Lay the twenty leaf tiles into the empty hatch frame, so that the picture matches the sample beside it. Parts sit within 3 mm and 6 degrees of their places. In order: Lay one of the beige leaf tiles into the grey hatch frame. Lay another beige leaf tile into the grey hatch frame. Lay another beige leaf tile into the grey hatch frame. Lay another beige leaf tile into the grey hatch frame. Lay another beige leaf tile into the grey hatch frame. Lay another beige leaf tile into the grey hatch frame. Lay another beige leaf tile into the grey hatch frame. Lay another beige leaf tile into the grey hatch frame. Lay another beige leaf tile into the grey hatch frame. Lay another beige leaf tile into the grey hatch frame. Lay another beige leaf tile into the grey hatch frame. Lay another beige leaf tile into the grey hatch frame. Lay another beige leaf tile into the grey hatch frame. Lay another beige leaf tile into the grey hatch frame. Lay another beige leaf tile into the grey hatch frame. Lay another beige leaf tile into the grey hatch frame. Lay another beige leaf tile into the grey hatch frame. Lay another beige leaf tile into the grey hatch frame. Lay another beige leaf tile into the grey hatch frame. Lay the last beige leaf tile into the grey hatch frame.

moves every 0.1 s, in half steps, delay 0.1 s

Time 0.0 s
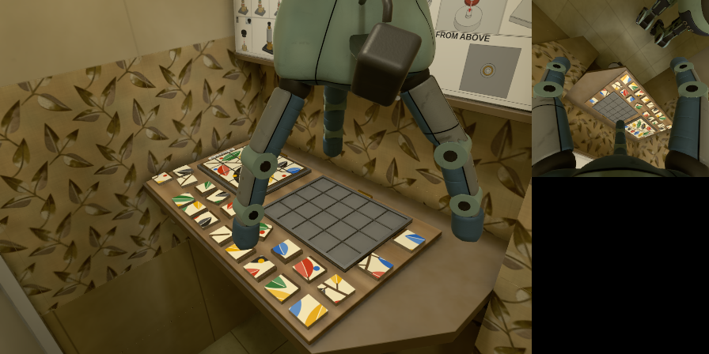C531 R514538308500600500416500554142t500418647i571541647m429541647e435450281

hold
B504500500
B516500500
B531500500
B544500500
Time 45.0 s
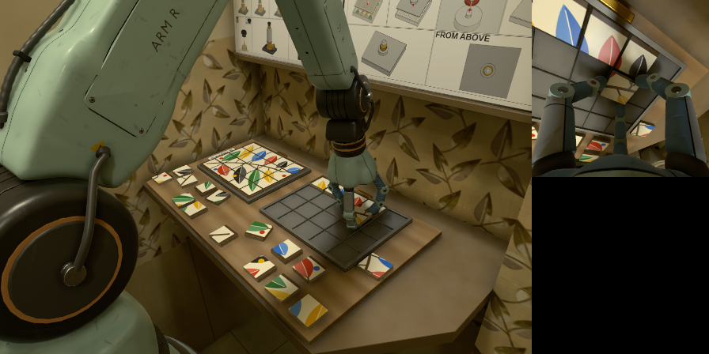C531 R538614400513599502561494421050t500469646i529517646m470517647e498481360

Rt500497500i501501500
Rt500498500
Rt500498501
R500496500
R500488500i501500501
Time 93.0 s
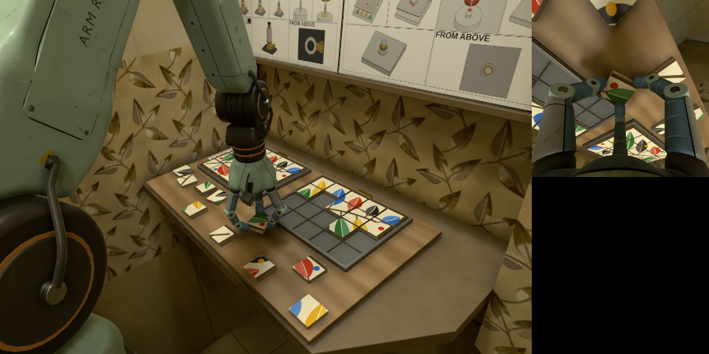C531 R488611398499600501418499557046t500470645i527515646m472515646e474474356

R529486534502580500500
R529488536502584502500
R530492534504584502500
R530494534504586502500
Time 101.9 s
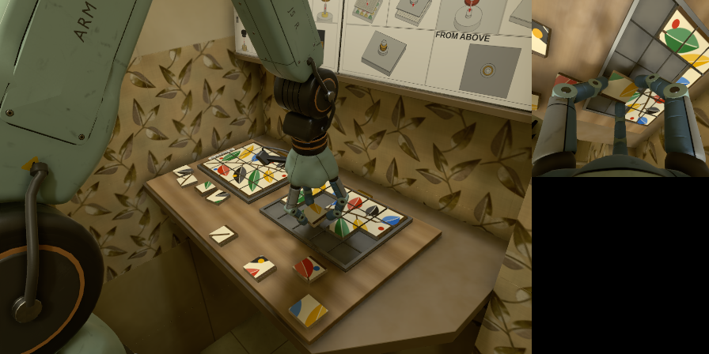C531 R519605390504599513578489562045t500472647i528516647m473515646e484470346

R587514462
R560516474502502498500
R535518485
R514516493
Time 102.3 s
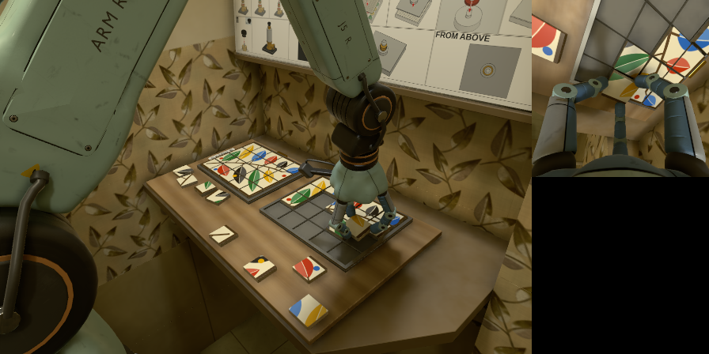C531 R536608383505599515578487561045t500472646i528516647m473515646e494474343

R502512498
R500506500m520492492
hold
hold
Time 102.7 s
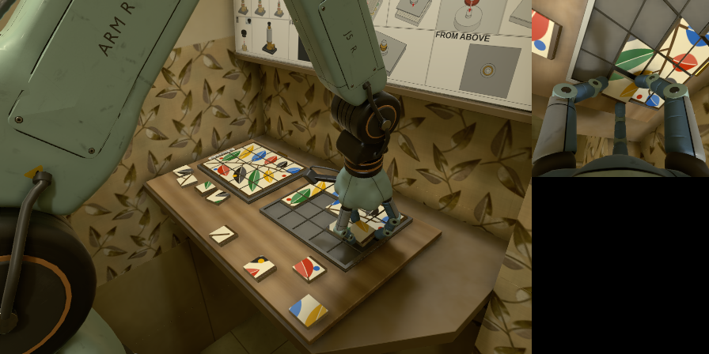C531 R537610383506599515578486561045t500472646i528516647m473516646e496476344

R498506500502500498500
R498512500502500496500
R498512500500500496500
R498510498i479492492
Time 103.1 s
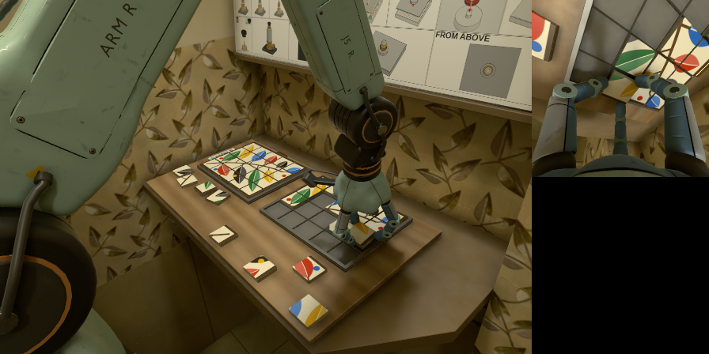C531 R537612383508598516578484561045t500472646i528516647m473516646e496477344

R500508498
R500506500
hold
hold
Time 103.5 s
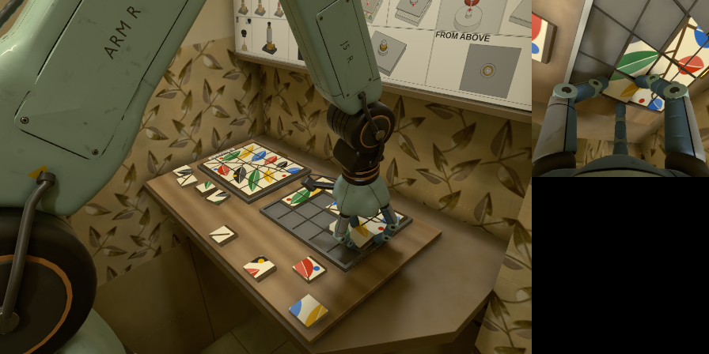C531 R536614383508598516578484560045t500472646i528517647m473516646e497477345

hold
Rt500506498i489496497m510496497
Rt500499500i499500500m501500500
Rt500498500i502501500m498501500
Rt500496500i503502500m497502500
Rt500493500i505502500m496503500
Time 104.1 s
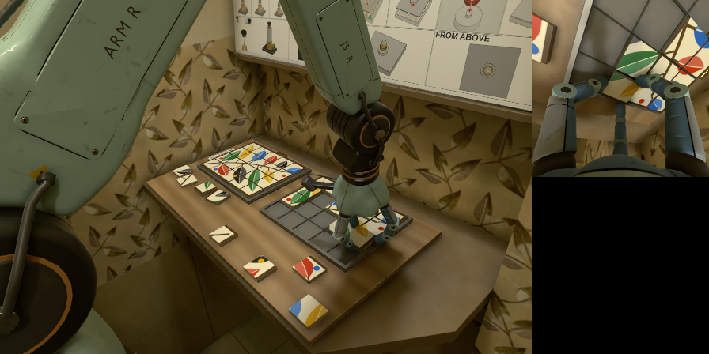C531 R536614383508598516578484561049t500471647i529518647m471517647e497477345

Ri503501500m497502500
Ri501500500m499500500
hold
R500496500i499499499
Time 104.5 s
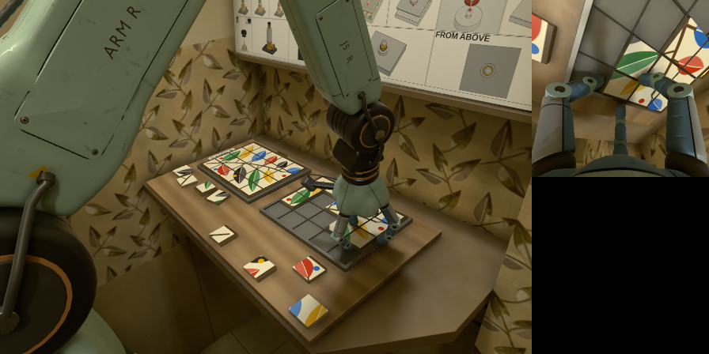C531 R536613383508598516578484561058t500464647i533519647m468519647e497477345

R500490500
R498482496500496500500
R493476490498488498500
R482476477496472496500
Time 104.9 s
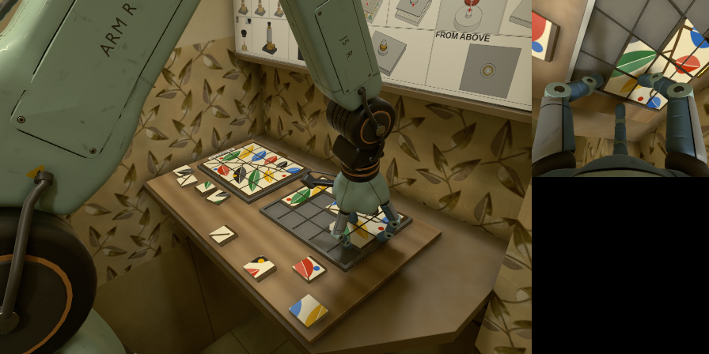C531 R536611382508598516576484563057t500464647i531518646m468518647e495475343

R469482460492452497500
R460488449488436495500
R452492439488426495500
R449494435488422497500
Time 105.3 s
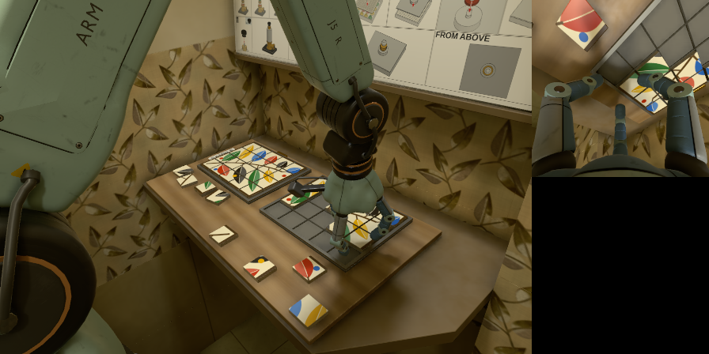C531 R530607374507599513552486584057t500464647i531518646m468518647e491470339

R449496433488420497500
R449502433488418499500
R449506433488418501500
R452510439488424501500
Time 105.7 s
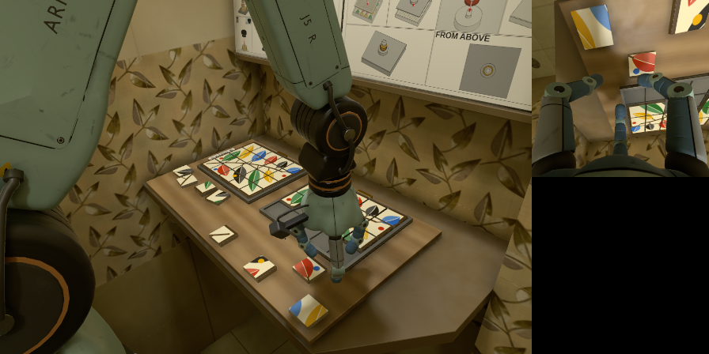C531 R517607358503600506486494599057t500464647i531518646m468518647e486465333

R456512443490430501500
R465516456494444502500
R478518472496464502500
R491516487496482500500
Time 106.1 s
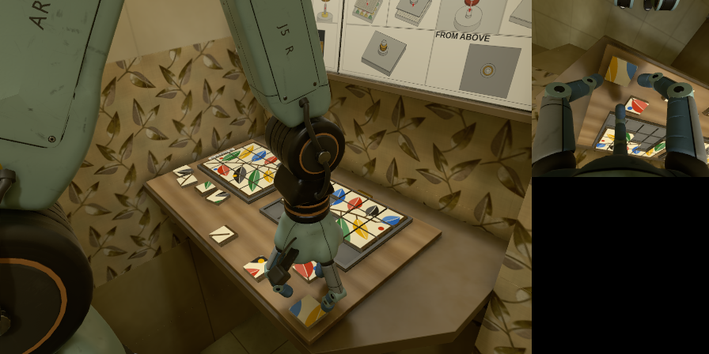C531 R509609347500600502444499583057t500464647i531518646m468518647e486464332

R496514494
R498510498
R500506500
hold
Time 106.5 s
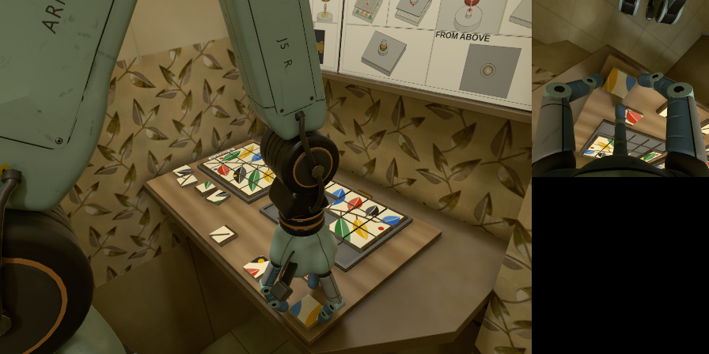C531 R508612345500600500438500578057t500464647i531518646m468518647e488466334

hold
hold
R500508500
R500516500
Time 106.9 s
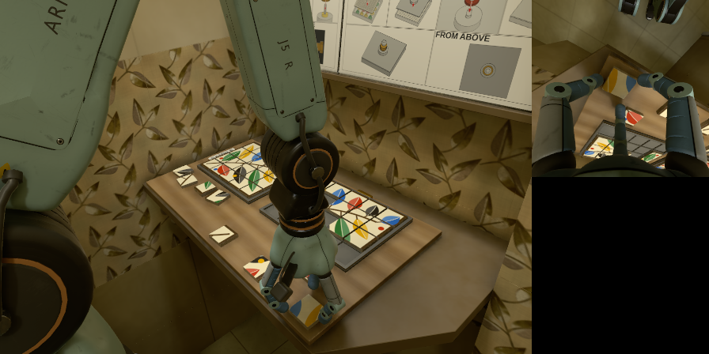C531 R508613345500600500438500579057t500464647i531518646m468518647e488466334

R502518500
R502516500
R500512500
R498508500
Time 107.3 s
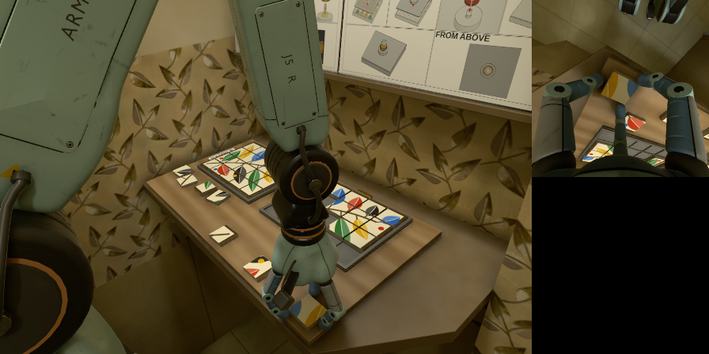C531 R508616345500600500438500579057t500464647i531518646m468518647e491469337

hold
R500504500500500502500
hold
Ri500501501m500501500
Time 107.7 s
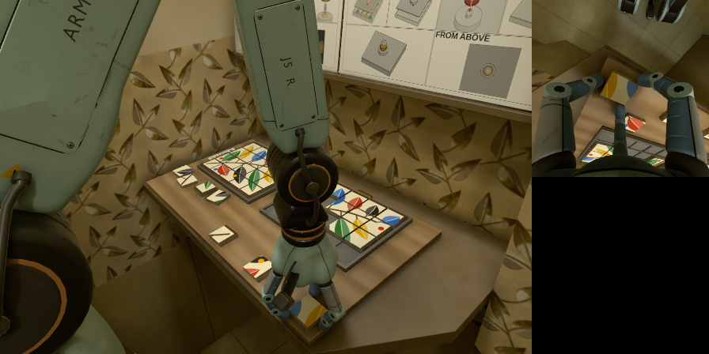C531 R508616345500600501438499579057t500464647i532518646m468518646e492469337

Rt500506500i495498501m505498500
Rt500502500i499500500m502500500
Rt500506498i493497498m508496498
Ri493496498
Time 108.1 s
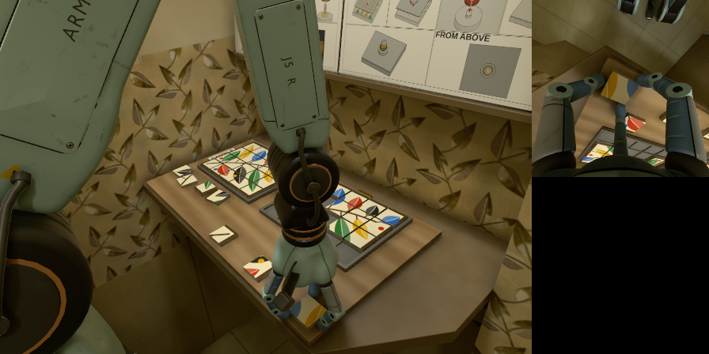C531 R508616345499600500438499579054t500465647i531518646m471517646e492469336

hold
R498494502
R498484502500502500500m504499499
R500476506500510500500i494497499m506498499
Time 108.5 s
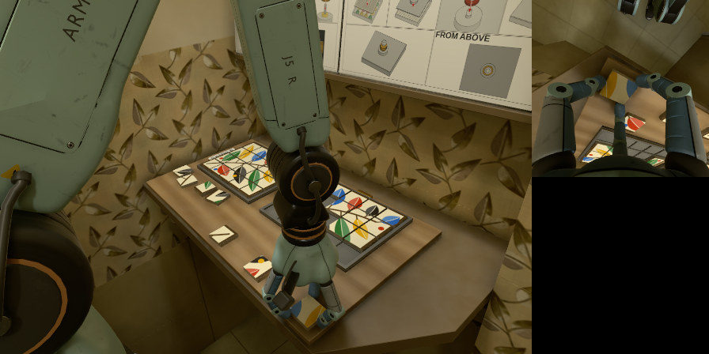C531 R508616345499600500438499579049t500468645i529516646m472515646e491469336

R505472516502520500500t500504499i492496498m507497498
R508476533502542500500t500505499i491496498m508497498
R512480553502564500500t500506499i490496497m509496497
R515482565504578500500i489495497m510496497
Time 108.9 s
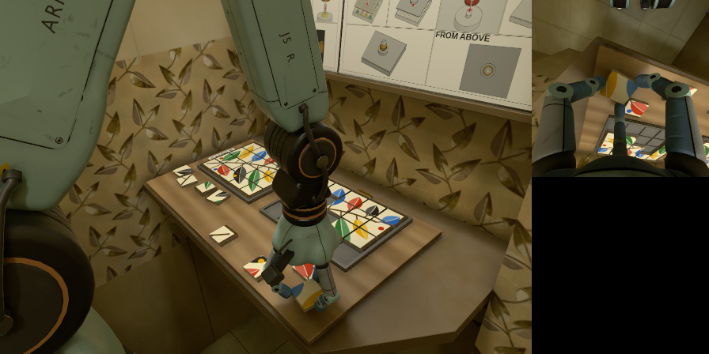C531 R509610353500600501466499594048t500469646i529516646m472515646e486465335

R515482569504586500500t500507498i488494496m511495496
R515484571504590502500i487493496m512494496
R515486573506592502500t500508497i486493495m514494495
R517488573506592502500t500509497i485493494m515494495
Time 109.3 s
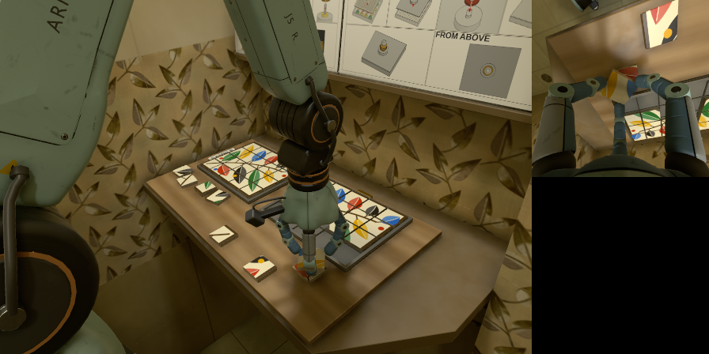C531 R512607366501600503523496597047t500469646i528516646m473514645e484466338

R517490573506592504500
R515492571508592503500
R515494571508590503500
R515496573506592506500
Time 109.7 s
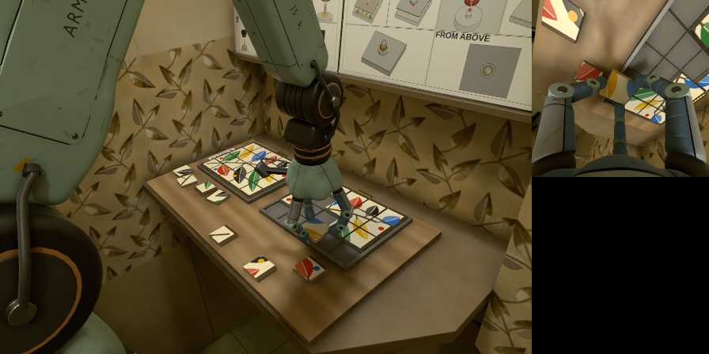C531 R516605382502600507580494559046t500470645i528516646m473514645e484468342

R515500573506592506500
R517502571508590505500
R517504571509590507500
R517508571509592507500
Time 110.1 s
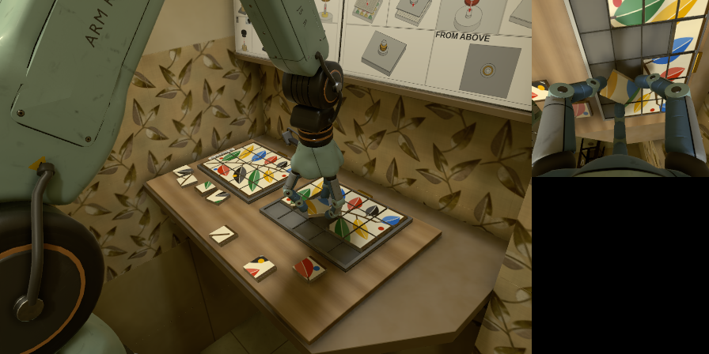C531 R519605399503600509600497494046t500470645i528516646m473514645e485473349

R515510571509588507500
R513510565509582507500
R512512557508572505500
R509514539506550504500
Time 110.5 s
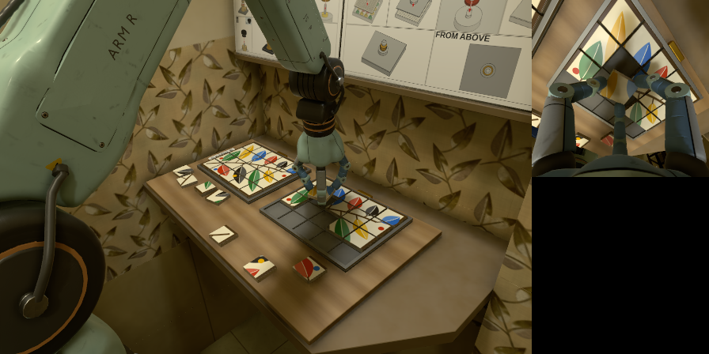C531 R522607414504599512576505436046t500470645i528516646m473514645e487480356

R506514522504530504500
R503512510502514502500i484494495
R500510502
R500506500
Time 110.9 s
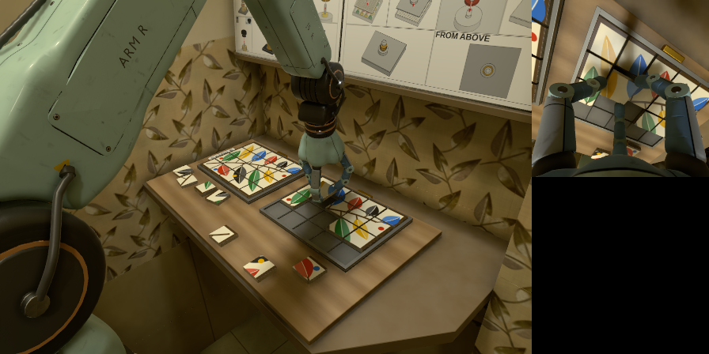C531 R524610418505599513562507422046t500470645i528516646m473514645e489485360

R500504500
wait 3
Rm516495495
hold
R500504498500498498500
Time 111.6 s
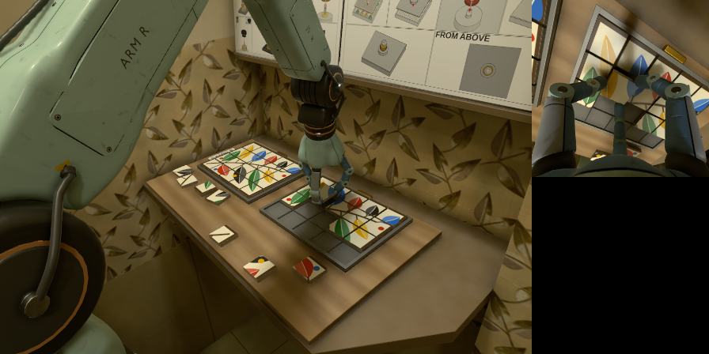C531 R524611418505599513562507422046t500470645i528516646m473514645e489485360

R500508498502496498500
R500508498
R500508498500498500500
R500506500
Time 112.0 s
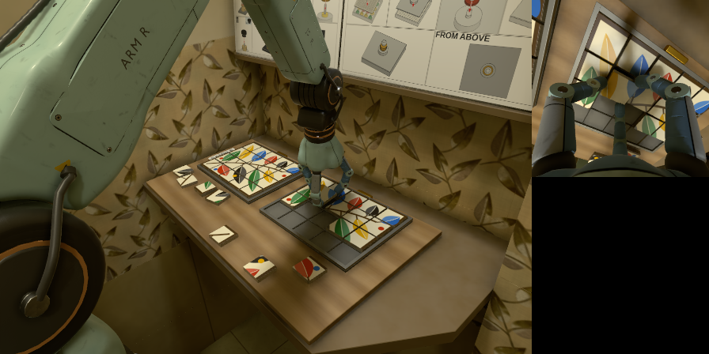C531 R524612418505599514563507423046t500470645i528516646m473515646e489485360

hold
R500502500
hold
hold
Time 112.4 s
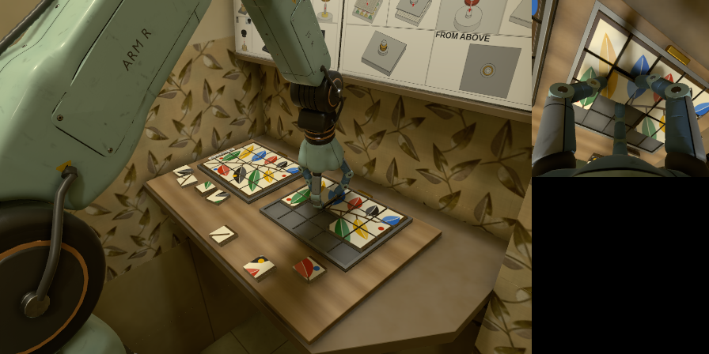C531 R524613418505599514564507423046t500470645i528516646m473515646e489486361

hold
Rt500504499i491497498m508497498
Rt500501500i499500500m501500500
Rt500498500i502501500m498501500
Rt500497500i502501500m498501500
